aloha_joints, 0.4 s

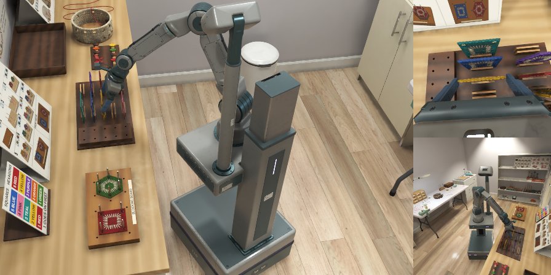R joints -22 21 27 112 3 21 -24, 423 414 89, 20 45 -87, 92 -40 0, 110. Torso joints 389. Base. Camera -1066 977 1458, 56 -42 -71, -56 -82 4
[-0.382, 0.365, 0.473, 1.962, 0.057, 0.366, -0.423, 1.00, 0.389, 0.000, 0.000, 0.000]

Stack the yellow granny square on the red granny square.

[-0.373, 0.363, 0.483, 1.973, 0.063, 0.347, -0.431, 0.77, 0.389, 0.000, 0.000, 0.000]
